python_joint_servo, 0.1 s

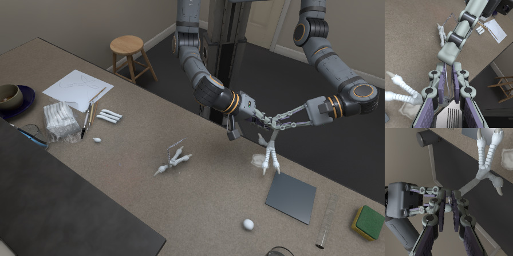R joints 15 9 90 63 -88 39, 541 -82 1019, 19 81 -55, -43 -44 -79, 9. L joints 34 -9 59 53 -100 124, 536 -50 1010, -21 -84 -50, -85 -9 51, 10. Torso joints 843. Camera 911 -409 1535, -61 15 -78, 21 98 2
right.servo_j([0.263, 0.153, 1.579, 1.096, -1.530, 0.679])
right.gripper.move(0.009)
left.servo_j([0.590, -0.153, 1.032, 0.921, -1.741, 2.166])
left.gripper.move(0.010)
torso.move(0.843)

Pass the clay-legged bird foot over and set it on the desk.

right.servo_j([0.265, 0.152, 1.576, 1.095, -1.533, 0.680])
right.gripper.move(0.036)
left.servo_j([0.590, -0.153, 1.034, 0.921, -1.740, 2.167])
left.gripper.move(0.000)
